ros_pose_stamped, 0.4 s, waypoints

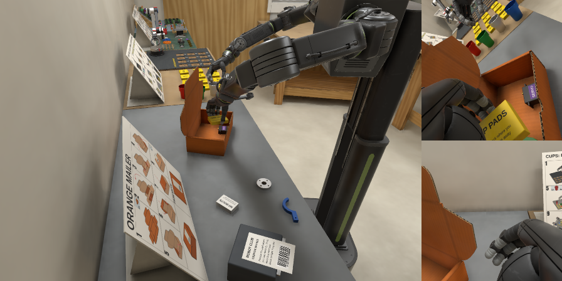R 496 -227 974, -3 71 -71, 100 4 0, 33, tips 12 17 105, 18 62 105, 3 62 105, -11 63 102, -24 65 92. L 469 50 927, 8 2 -100, -42 91 -2, 40, tips 13 -13 104, 17 -66 105, 4 -66 105, -11 -66 103, -23 -62 92. Base. Camera 428 978 1463, 7 -82 -57, -100 -8 -1
right_pose: {position: {x: 0.4957, y: -0.2266, z: 0.9737}, orientation: {x: -0.639, y: -0.667, z: -0.266, w: 0.275}}
right_gripper: {position: 0.0332}
right_thumb: {thumb_x: 0.0124, thumb_y: 0.0166, thumb_z: 0.1046}
right_index: {index_x: 0.0177, index_y: 0.0625, index_z: 0.1052}
right_middle: {middle_x: 0.0033, middle_y: 0.0624, middle_z: 0.1052}
right_ring: {ring_x: -0.0107, ring_y: 0.0626, ring_z: 0.1018}
right_little: {little_x: -0.0235, little_y: 0.0645, little_z: 0.0915}
left_pose: {position: {x: 0.4689, y: 0.0502, z: 0.9265}, orientation: {x: -0.217, y: 0.975, z: 0.000, w: 0.041}}
left_gripper: {position: 0.0397}
left_thumb: {thumb_x: 0.0126, thumb_y: -0.0135, thumb_z: 0.1042}
left_index: {index_x: 0.0175, index_y: -0.0655, index_z: 0.1051}
left_middle: {middle_x: 0.0039, middle_y: -0.0659, middle_z: 0.1051}
left_ring: {ring_x: -0.0107, ring_y: -0.0660, ring_z: 0.1025}
left_little: {little_x: -0.0230, little_y: -0.0622, little_z: 0.0921}
base: {forward: 0.0000, left: 0.0000, turn_left: 0.000}

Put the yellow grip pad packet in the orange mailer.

right_pose: {position: {x: 0.4957, y: -0.2271, z: 0.9736}, orientation: {x: -0.639, y: -0.667, z: -0.266, w: 0.274}}
right_gripper: {position: 0.0333}
right_thumb: {thumb_x: 0.0125, thumb_y: 0.0165, thumb_z: 0.1046}
right_index: {index_x: 0.0176, index_y: 0.0620, index_z: 0.1051}
right_ring: {ring_x: -0.0106, ring_y: 0.0627, ring_z: 0.1018}
right_little: {little_x: -0.0235, little_y: 0.0647, little_z: 0.0915}
left_pose: {position: {x: 0.5173, y: -0.0542, z: 0.9204}, orientation: {x: 0.026, y: 0.998, z: 0.000, w: 0.051}}
left_gripper: {position: 0.0247}
left_thumb: {thumb_x: 0.0133, thumb_y: -0.0314, thumb_z: 0.1003}
left_index: {index_x: 0.0176, index_y: -0.0551, index_z: 0.1037}
left_middle: {middle_x: 0.0033, middle_y: -0.0605, middle_z: 0.1040}
left_ring: {ring_x: -0.0105, ring_y: -0.0634, ring_z: 0.1021}
left_little: {little_x: -0.0229, little_y: -0.0620, little_z: 0.0921}
